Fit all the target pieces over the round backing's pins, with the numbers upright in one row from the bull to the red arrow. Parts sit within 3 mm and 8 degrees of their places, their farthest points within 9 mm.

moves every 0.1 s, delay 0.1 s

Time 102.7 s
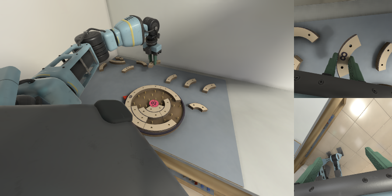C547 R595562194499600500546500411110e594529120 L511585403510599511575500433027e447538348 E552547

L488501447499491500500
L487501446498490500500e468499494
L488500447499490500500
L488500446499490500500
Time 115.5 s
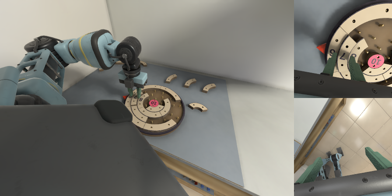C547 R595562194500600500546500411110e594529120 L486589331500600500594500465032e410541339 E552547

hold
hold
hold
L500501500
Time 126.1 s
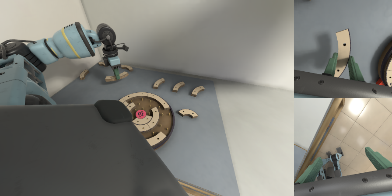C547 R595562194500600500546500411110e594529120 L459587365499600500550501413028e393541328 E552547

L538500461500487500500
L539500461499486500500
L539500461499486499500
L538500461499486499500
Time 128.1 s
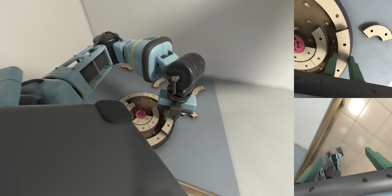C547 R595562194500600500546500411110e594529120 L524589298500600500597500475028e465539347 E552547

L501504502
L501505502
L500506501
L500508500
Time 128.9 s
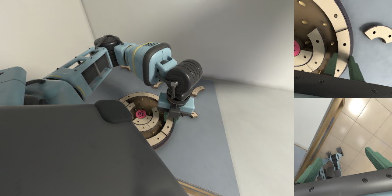C547 R595562194500600500546500411110e594529120 L525593299500600500597500475028e465541347 E552547

L500510500
L500509501
hold
hold
L500504500
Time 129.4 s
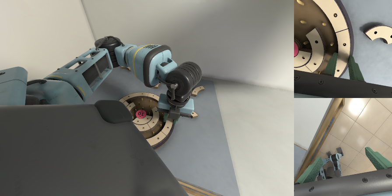C547 R595562194500600500546500411110e594529120 L525595299500600501597500475028e465542347 E552547

L500500500499500500504
L500499500
hold
hold
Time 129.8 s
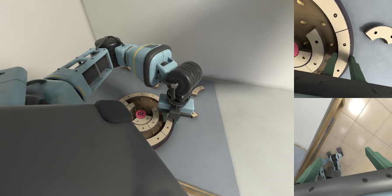C547 R594562194499600500546500411110e594529120 L525594299499600500597501475032e465542347 E552547

L500499500
L500493500
L500487501
L502485502500501500500
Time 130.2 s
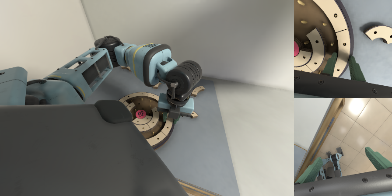C547 R595562194500600500546500411110e594529120 L525593299500600500597500475032e465542347 E552547

L505488505500502500508
L515493516500506500500
L527498528500510500500e506497499
L534500536500512500500
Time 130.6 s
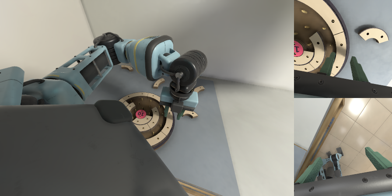C547 R595562194500600500546500411110e594529120 L528588302500600500596500471040e466540347 E552547

L537500539501513500500
L538500539501514499500
L538500540500514499500
L538500540500514499500
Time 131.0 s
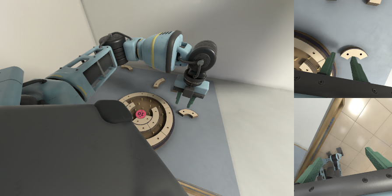C547 R594561194500600500546500411110e594528120 L543588319500600500588500453040e472539345 E552547

L539500540501514500500
L539500540501514500500e530496487
L538501539501514499500e534495484
L534501536501512499500
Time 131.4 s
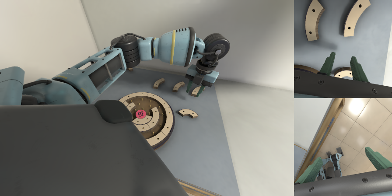C547 R594561194500600500546500411110e594528120 L560588336499600499576500435040e484539341 E552547

L531502532501511499500
L526503526501509500500
L518502519501507500500
L511501511501504499500
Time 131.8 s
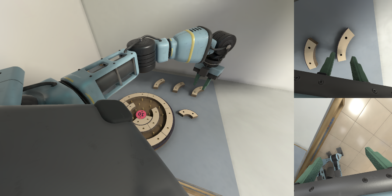C547 R595562194500600500546500411110e594529120 L573589350499600499565500424040e499539332 E552547

L505500505
hold
hold
hold
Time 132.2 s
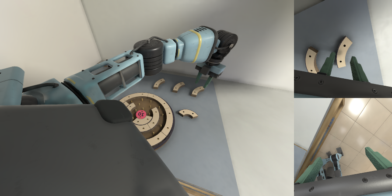C547 R595562194500600500546500411110e594529120 L576589353500600500562500421040e503539328 E552547

L497504500
L494509499
L495513499
L497514499
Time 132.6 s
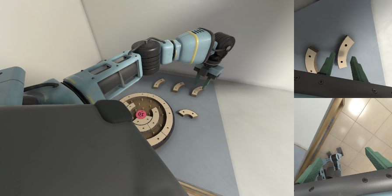C547 R595562194500600500546500411110e594529120 L574592353500600500562500421040e501540330 E552547

L499516500
L500517500
L500513499
L500506499500500500485
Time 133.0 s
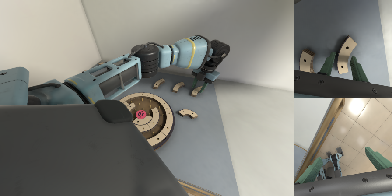C547 R595562194500600500546500411110e594529120 L574599352500600500562500421040e500543331 E552547

L500501500
hold
hold
L500499500
L500493500
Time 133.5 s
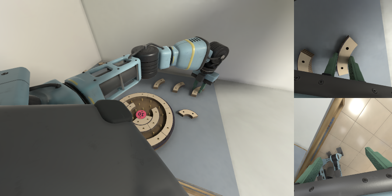C547 R595562194500600500546500411110e594529120 L574600352500600500562500421028e500544331 E552547

L500484500
L500474500
L499470499500501500500
L495478495500506500500
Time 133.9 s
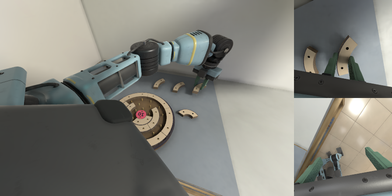C547 R595562194500600500546500411110e594529120 L574591352500600500562500421028e500541331 E552547

L490491491500513501500
L483498485500522500500
L477500479500530500500
L473501476500534500500
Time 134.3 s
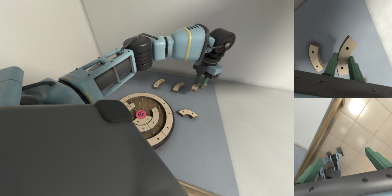C547 R595562194499600500546500411110e594529120 L568587347500600500540500408028e494539335 E552547

L473500475500535500500
L472500475500535500500
L472500474500534501500
L473501475499534501500
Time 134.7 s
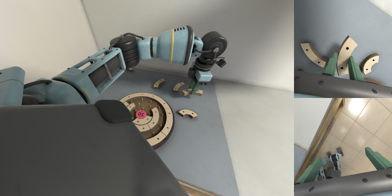C547 R595562194499600500546500411110e594529120 L556587336501600501489501401028e481540342 E552547

L473501475499535501500
L473501475500535501500e481498506
L473500475500534500500
L473500475500534500500
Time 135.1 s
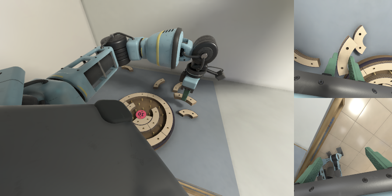C547 R595562194499600500546500411110e594529120 L545587325500600501440501420028e472540345 E552547

L473500475500534500500
L473500475500534501500
L473500475499534501500
L473501475499535501500e488500502
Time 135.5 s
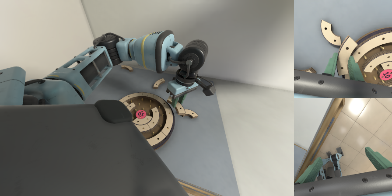C547 R595562194500600500546500411110e594529120 L533587315500600501408501460028e465540347 E552547

L473502475500534500500e489498501
L474503476500533500500
L477504479500529500500
L484504485500521501500
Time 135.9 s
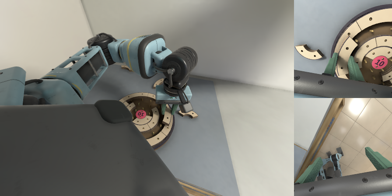C547 R595562194500600500546500411110e594529120 L521588304501600500400501510028e459540348 E552547

L492502492500512501500
L497501496
hold
hold
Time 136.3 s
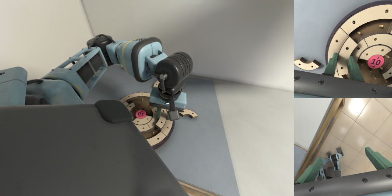C547 R595562194500600500546500411110e594529120 L518589300500600500403500525028e458541348 E552547

hold
L500501502
L500503503
L500505502
L500506500
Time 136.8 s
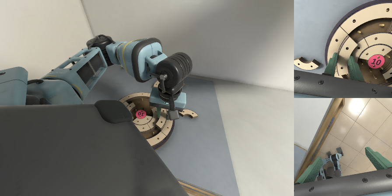C547 R595562194500600500546500411110e594529120 L518590301500600500403500525028e458542348 E552547

L500508500
L500509500
L500509500
L500511500
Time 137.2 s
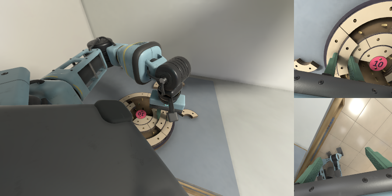C547 R595562194500600500546500411110e594529120 L518592301500600500403500525028e458543348 E552547

L500510500
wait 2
L500504500
L500500500499500500510
L500499500499500500504
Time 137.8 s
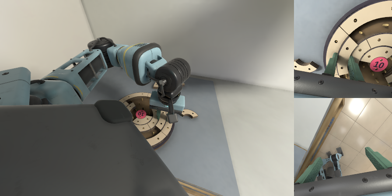C547 R595562194500600500546500411110e594529120 L518593301500600501403500525028e458544348 E552547

hold
hold
L500499500
L500494500
L500490501
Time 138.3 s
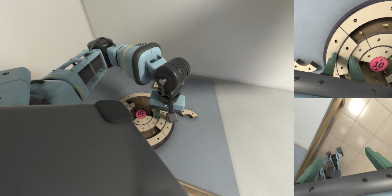C547 R595562194500600500546500411110e594529120 L518593301500600500403500525032e457544348 E552547

L500492500
L500497500
hold
L500500500500500500481
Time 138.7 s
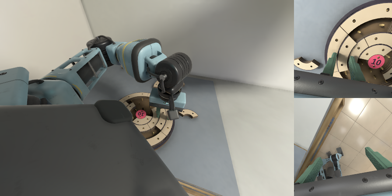C547 R595562194500600500546500411110e594529120 L518590301500600500403500525032e457542348 E552547

hold
hold
hold
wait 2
L500501500
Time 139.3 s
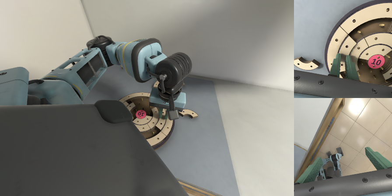C547 R595562194500600500546500411110e594529120 L518590301500600500403500525013e457542348 E552547

L500505500
L500509500e498501501
L500512501
L500513501
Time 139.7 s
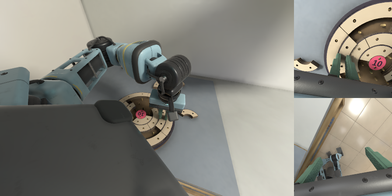C547 R595562194500600500546500411110e594529120 L517591301500600500403500525013e457543348 E552547

L500510500
hold
hold
L500502500
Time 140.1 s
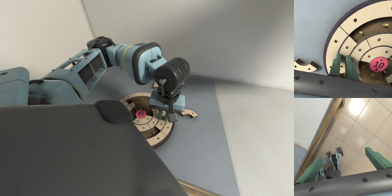C547 R595562194500600500546500411110e594529120 L518593301500600500403500525013e457543348 E552547

L500495501
L500488501
L498486504500499499527
L493491514500496500500
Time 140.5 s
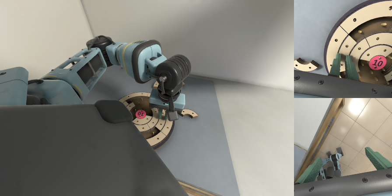C547 R595562194499600500546500411110e594529120 L517590301500600500403500525013e457542348 E552547

L488497527500492500500
L482499539500488500500
L478500546500485500500e454498497
L477500549500484500500
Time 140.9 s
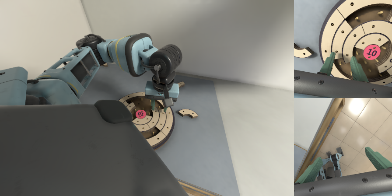C547 R595562194500600500546500411110e594529120 L512588312500600500401500514040e445542349 E552547

L477500550500484500500
L477500550500484500500
L477500550501484500500
L477500550501485500500
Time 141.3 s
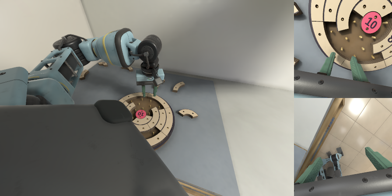C547 R595562194500600500546500411110e594529120 L502588334500600499401500489040e427542346 E552547

L478500549500485500500
L478500549500484500500
L477500550501484500500
L477500550501484500500
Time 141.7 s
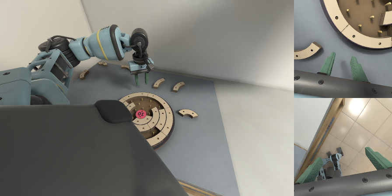C547 R595562194500600500546500411110e594529120 L492588355500600499406500466040e417542343 E552547

L477500550500484500500
L477500550500484501500
L478500550501485501500e504496503
L478500549501485500500
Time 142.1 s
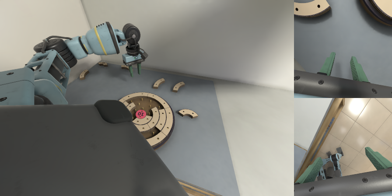C547 R595562194500600500546500411110e594529120 L482588378500600499417500444040e415542342 E552547

L478500549501484500500
L478501549501484500500
L478501550501485500500
L480501546500486500500
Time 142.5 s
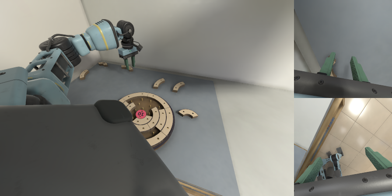C547 R595562194500600500546500411110e594529120 L472588399500600500432500426040e420541344 E552547

L483501540501487500500
L489501528501491500500
L494501516501496501500
L499500507501499501500
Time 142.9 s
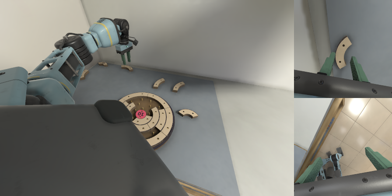C547 R595562194500600500546500411110e594529120 L464589416501600499447500415040e431541347 E552547

hold
hold
hold
L501505500
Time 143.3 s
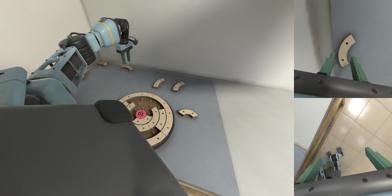C547 R595562194500600500546500411110e594529120 L464589418500600500448500415040e434541347 E552547

L501509500
L500513500
L500515500
L501518500
